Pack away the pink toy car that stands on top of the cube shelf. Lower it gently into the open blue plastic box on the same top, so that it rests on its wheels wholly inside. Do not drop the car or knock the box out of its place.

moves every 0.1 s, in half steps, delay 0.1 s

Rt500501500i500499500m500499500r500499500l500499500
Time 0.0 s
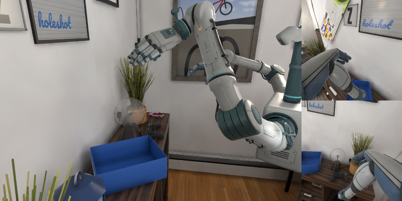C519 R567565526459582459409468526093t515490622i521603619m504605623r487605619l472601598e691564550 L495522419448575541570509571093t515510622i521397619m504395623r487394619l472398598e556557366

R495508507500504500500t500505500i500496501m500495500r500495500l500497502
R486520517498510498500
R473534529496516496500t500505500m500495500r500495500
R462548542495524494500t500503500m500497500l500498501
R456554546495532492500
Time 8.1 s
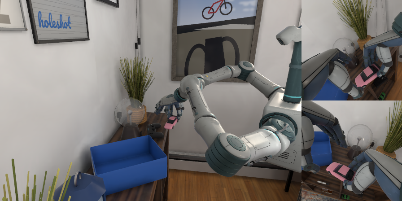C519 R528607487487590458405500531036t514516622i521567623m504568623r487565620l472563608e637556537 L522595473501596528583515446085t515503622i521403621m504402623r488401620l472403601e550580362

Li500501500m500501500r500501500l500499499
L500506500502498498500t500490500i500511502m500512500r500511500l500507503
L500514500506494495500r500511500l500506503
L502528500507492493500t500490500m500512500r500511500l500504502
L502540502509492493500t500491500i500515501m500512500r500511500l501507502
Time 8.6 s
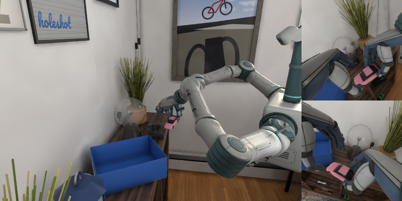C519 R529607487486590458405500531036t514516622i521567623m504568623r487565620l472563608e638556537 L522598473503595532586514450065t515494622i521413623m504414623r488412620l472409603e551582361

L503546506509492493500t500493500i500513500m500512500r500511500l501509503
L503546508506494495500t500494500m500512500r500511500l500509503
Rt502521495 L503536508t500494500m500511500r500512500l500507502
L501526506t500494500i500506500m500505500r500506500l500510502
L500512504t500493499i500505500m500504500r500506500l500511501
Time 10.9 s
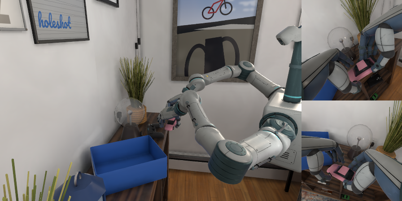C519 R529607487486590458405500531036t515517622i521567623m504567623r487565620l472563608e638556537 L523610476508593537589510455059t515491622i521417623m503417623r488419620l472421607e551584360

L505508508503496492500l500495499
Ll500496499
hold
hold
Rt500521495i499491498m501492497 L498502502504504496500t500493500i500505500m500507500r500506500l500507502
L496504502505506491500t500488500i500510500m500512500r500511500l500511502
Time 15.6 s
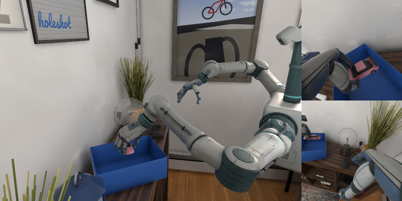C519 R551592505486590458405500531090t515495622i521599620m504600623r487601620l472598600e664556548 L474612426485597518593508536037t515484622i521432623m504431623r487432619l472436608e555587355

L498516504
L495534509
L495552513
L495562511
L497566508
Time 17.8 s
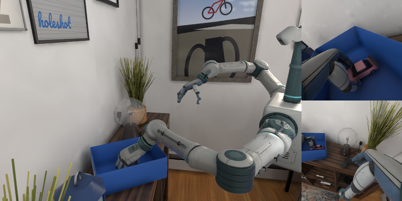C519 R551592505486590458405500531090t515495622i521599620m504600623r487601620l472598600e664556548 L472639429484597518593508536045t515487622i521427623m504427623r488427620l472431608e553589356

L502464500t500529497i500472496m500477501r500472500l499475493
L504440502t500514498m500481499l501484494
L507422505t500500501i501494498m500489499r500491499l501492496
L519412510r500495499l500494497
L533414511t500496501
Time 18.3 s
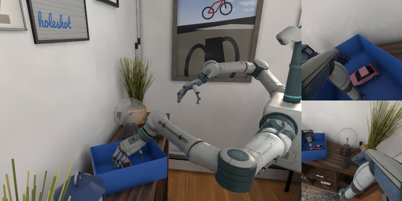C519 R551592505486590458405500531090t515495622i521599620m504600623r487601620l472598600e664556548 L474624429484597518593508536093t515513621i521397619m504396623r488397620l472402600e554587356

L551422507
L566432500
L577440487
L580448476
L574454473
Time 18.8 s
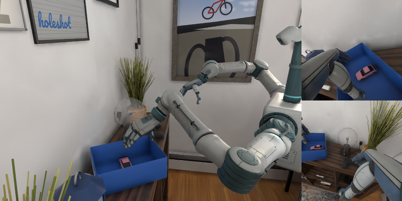C519 R551592505486590458405500531090t515495622i521599620m504600623r487601620l472598600e664556548 L491604429484597518593509536093t515510622i522396619m504395622r488394620l471399599e558588352

L564460474
L548470479
L531480485
L513492493
hold
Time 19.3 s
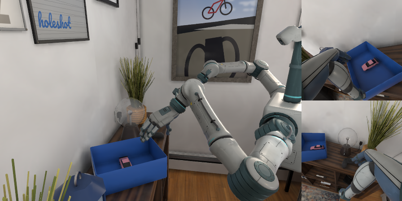C519 R551592505486590458405500531090t515495622i521599620m504600623r487601620l472598600e664556548 L504596423484597518593509536093t515510622i522396619m504395622r488394620l471399599e562591348

hold
L500500500
hold
hold
hold
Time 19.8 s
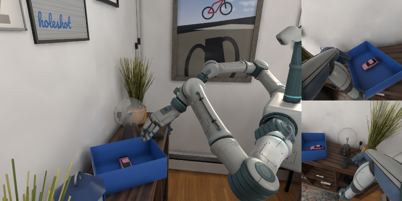C519 R551592505486590458405500531090t515495622i521599620m504600623r487601620l472598600e664556548 L504596423484597518593508536093t515510622i522396619m504395622r488394620l471399599e561591348

hold
hold
hold
hold
hold
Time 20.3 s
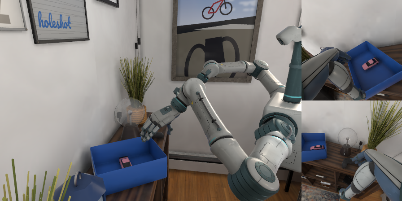C519 R551592505486590458405500531090t515495622i521599620m504600623r487601620l472598600e664556548 L504596423484597518593508536093t515510622i522396619m504395622r488394620l471399599e561591348

done
